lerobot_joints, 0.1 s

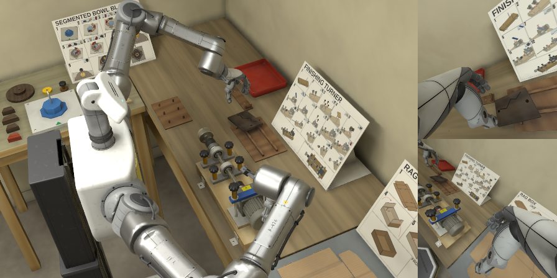R joints 60 91 -42 116 -75 68 -159, 477 -262 303, -22 12 -97, 89 43 -14, 89, tips 10 -2 134, 25 104 136, 6 104 135, -12 104 131. L joints 103 90 -121 104 -116 45 -104, 588 478 141, 2 1 -100, -89 -45 -2, 64, tips 12 -11 135, 25 -91 136, 7 -91 136, -11 -43 71. Torso joints 712. Base. Camera 122 -1222 1492, 14 73 -66, 96 -26 -9
{"right_j1.pos": 59.9, "right_j2.pos": 90.7, "right_j3.pos": -42.3, "right_j4.pos": 116.3, "right_j5.pos": -75.0, "right_j6.pos": 68.2, "right_j7.pos": -158.6, "right_grip.pos": 86, "right_thumb_x.pos": 10.1, "right_thumb_y.pos": -1.7, "right_thumb_z.pos": 133.6, "right_index_x.pos": 25.0, "right_index_y.pos": 103.6, "right_index_z.pos": 135.5, "right_middle_x.pos": 6.4, "right_middle_y.pos": 103.8, "right_middle_z.pos": 135.5, "right_ring_x.pos": -11.5, "right_ring_y.pos": 104.2, "right_ring_z.pos": 131.4, "left_j1.pos": 102.7, "left_j2.pos": 90.4, "left_j3.pos": -120.7, "left_j4.pos": 104.0, "left_j5.pos": -116.4, "left_j6.pos": 45.1, "left_j7.pos": -104.0, "left_grip.pos": 62, "left_thumb_x.pos": 12.0, "left_thumb_y.pos": -10.7, "left_thumb_z.pos": 134.7, "left_index_x.pos": 25.3, "left_index_y.pos": -91.2, "left_index_z.pos": 135.7, "left_middle_x.pos": 6.6, "left_middle_y.pos": -91.2, "left_middle_z.pos": 135.6, "left_ring_x.pos": -10.7, "left_ring_y.pos": -43.5, "left_ring_z.pos": 71.5, "t1.pos": 711.8, "forward.pos": 0.0, "left.pos": 0.0, "turn_left.pos": 0.0}

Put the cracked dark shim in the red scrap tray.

{"right_j1.pos": 60.0, "right_j2.pos": 90.8, "right_j3.pos": -42.3, "right_j4.pos": 116.3, "right_j5.pos": -75.0, "right_j6.pos": 68.2, "right_j7.pos": -158.6, "right_grip.pos": 86, "right_thumb_x.pos": 10.1, "right_thumb_y.pos": -2.3, "right_thumb_z.pos": 133.6, "right_index_x.pos": 25.0, "right_index_y.pos": 103.6, "right_index_z.pos": 135.5, "right_middle_x.pos": 6.3, "right_middle_y.pos": 104.7, "right_middle_z.pos": 134.8, "right_ring_x.pos": -11.7, "right_ring_y.pos": 104.6, "right_ring_z.pos": 131.4, "left_j1.pos": 102.7, "left_j2.pos": 90.5, "left_j3.pos": -120.7, "left_j4.pos": 104.0, "left_j5.pos": -116.4, "left_j6.pos": 45.1, "left_j7.pos": -104.0, "left_grip.pos": 80, "left_thumb_x.pos": 10.0, "left_thumb_y.pos": -0.7, "left_thumb_z.pos": 133.7, "left_index_x.pos": 25.3, "left_index_y.pos": -101.6, "left_index_z.pos": 135.7, "left_middle_x.pos": 6.6, "left_middle_y.pos": -101.6, "left_middle_z.pos": 135.6, "left_ring_x.pos": -10.7, "left_ring_y.pos": -43.5, "left_ring_z.pos": 71.6, "t1.pos": 711.8, "forward.pos": -0.1, "left.pos": -0.1, "turn_left.pos": 0.0}
